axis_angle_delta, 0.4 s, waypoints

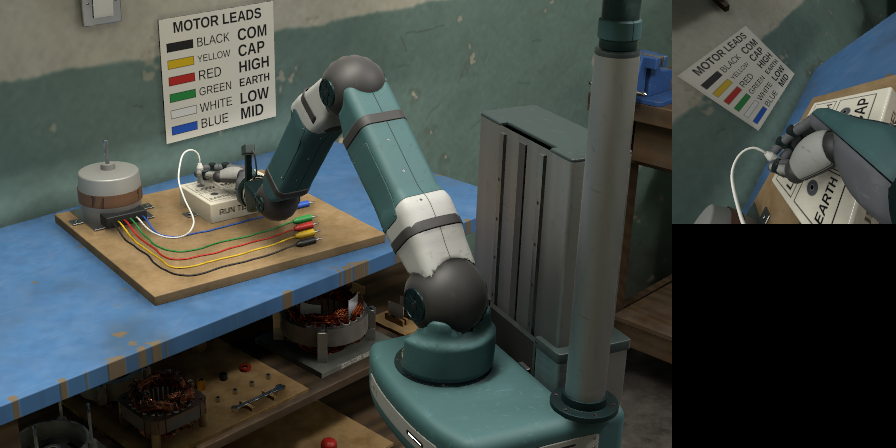R 209 -707 83, 72 -69 -4, -69 -70 -19, 7, tips 17 35 124, 25 56 126, 7 58 125. Base. Camera 706 1190 760, -35 -86 -37, -93 38 0

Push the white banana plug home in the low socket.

position: 0.3 0.1 1.3; rotation: -0.76 0.64 0.11 6.2; gripper: 1.7; thumb: 0.0 -0.5 0.0; index: 0.1 0.5 0.0; middle: 0.0 0.6 0.0
base: 0.0 0.0 0.0
